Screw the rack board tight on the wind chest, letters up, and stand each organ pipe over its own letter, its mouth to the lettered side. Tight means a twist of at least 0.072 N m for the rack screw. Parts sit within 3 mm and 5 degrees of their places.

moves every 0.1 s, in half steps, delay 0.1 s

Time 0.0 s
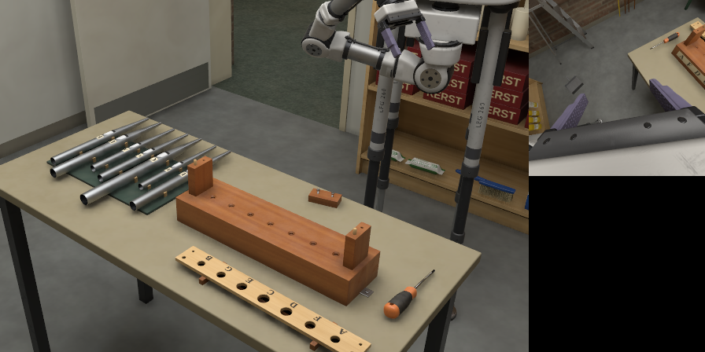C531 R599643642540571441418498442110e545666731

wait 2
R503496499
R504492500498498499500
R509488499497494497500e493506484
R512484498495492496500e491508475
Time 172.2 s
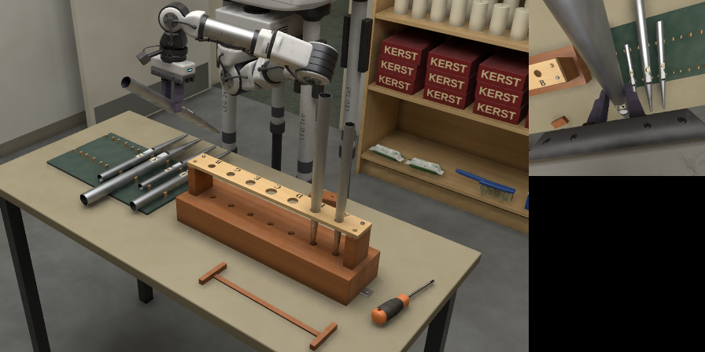C531 R450675621489598484421501561029e541648628

R597432423463500526500e607548587
R596432425463500526500e589562578
R594430424464498529500e569576563
R593430422464498529500
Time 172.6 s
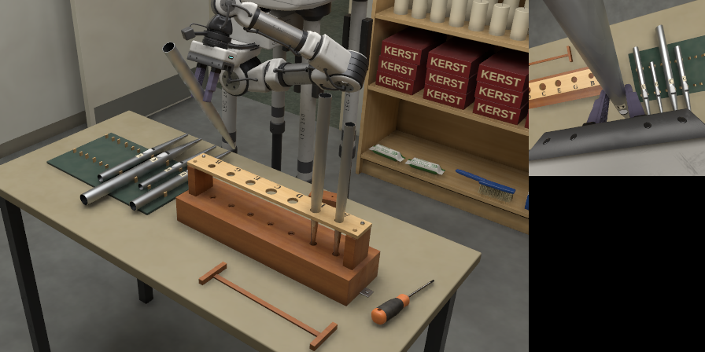C531 R470661605470587460420501561029e560661644

R593432422465500527500
R594432420466500525500
R594434418469498524500
R593436417474498522500
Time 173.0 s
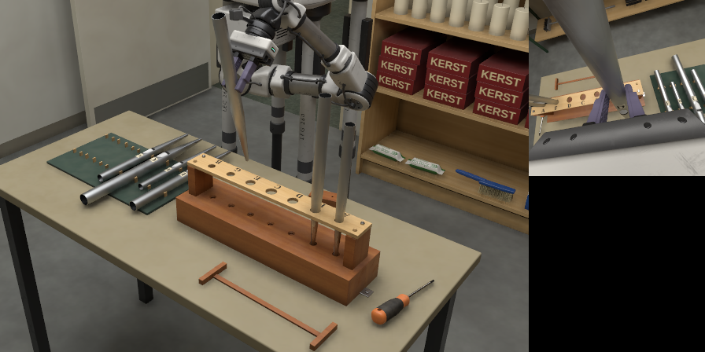C531 R490647588456568441420500560029e566676650

R591440416477500519500
R588446408484500513500
R582454402488500508500
R568466392
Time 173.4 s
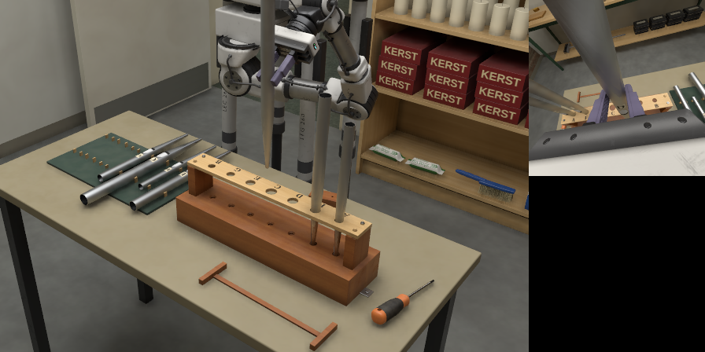C531 R509636569449555434420500561029e565679648

R557480387497498503500
R545498397
R532512418
R517522453
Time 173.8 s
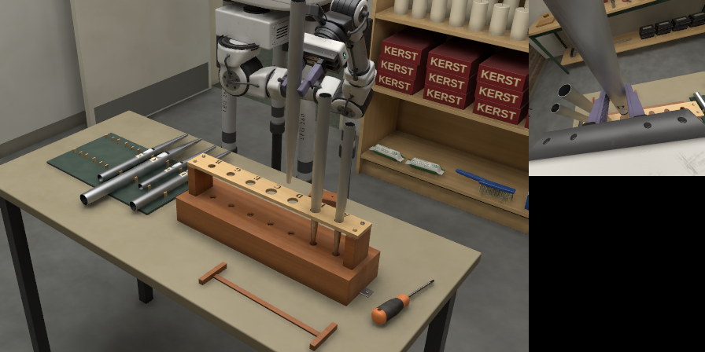C531 R519635548449553433420499560029e561676641

R503528482
R497518497
hold
hold
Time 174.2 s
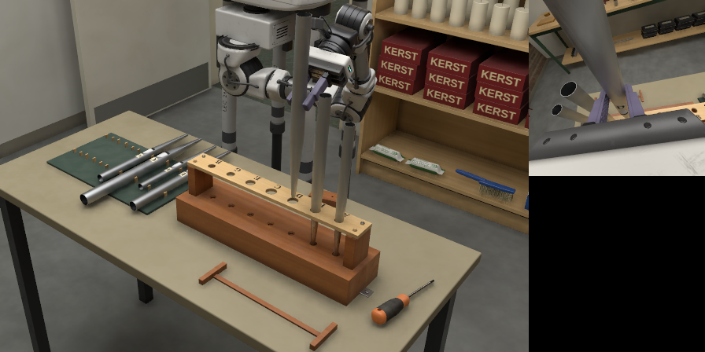C531 R520639546449553432420500560029e560678641

hold
hold
R497516501
R496536500501502498500
R497560501
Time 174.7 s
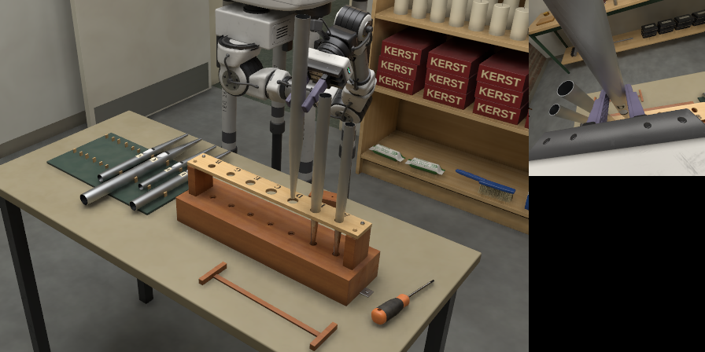C531 R519643546449554433420500560029e561681641

R500572500
R502578501
R499574502
R499558502
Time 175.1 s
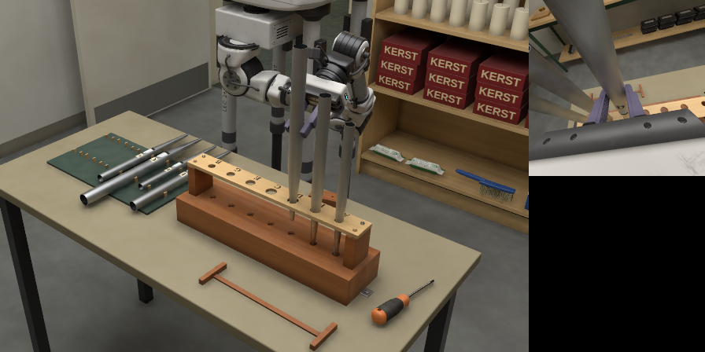C531 R519657546449554433421500561029e562690644

R500540500
R500526500
R500516500
hold
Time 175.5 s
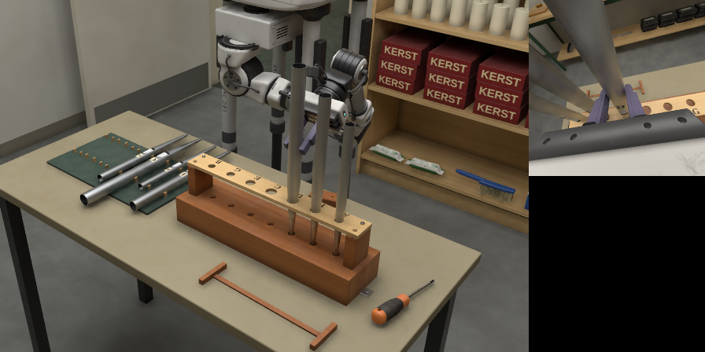C531 R519665546449554433421500561029e562698646

hold
R500502500
hold
R500502500500500500513
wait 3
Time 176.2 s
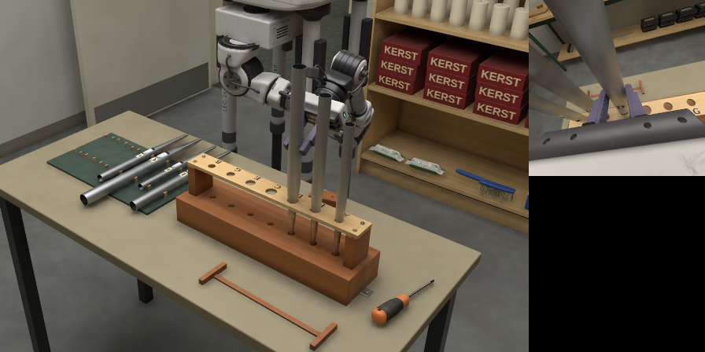C531 R519665546449554433421500561042e562699646

hold
hold
hold
R512500518e501512507
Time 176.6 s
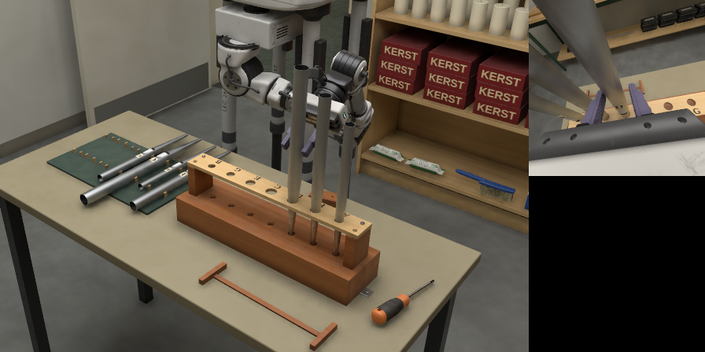C531 R519665546449554433421500561042e562698646

R521502539500500500503e510516524
R517506568503500499500e518522544
R496512589503500497500e518526551
R451522592509500493500
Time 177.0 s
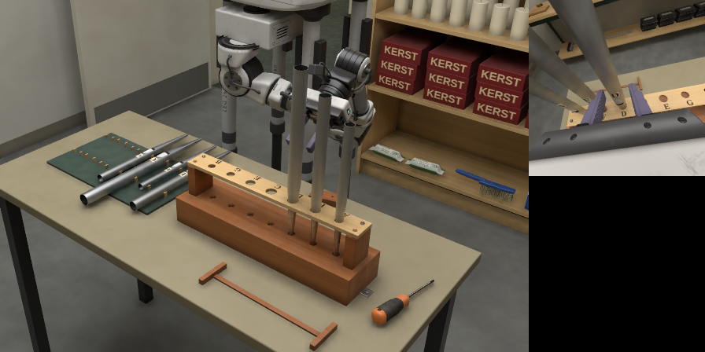C531 R522666556449555433420500561045e565703654

R410532582518500488500
R389536575528500479500
R385538574535500473500
R386538576541502469500
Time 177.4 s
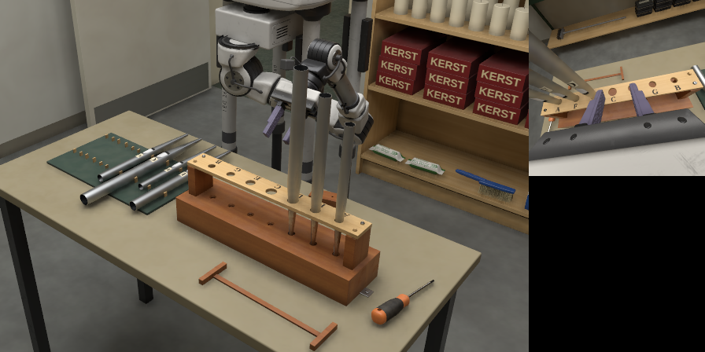C531 R504672574457569442420500560045e566697654

R387538575543502468500e490374455
R389536575546502467500e482342460
R392538579547500465500e462342452
R392540579547500465500e435348443
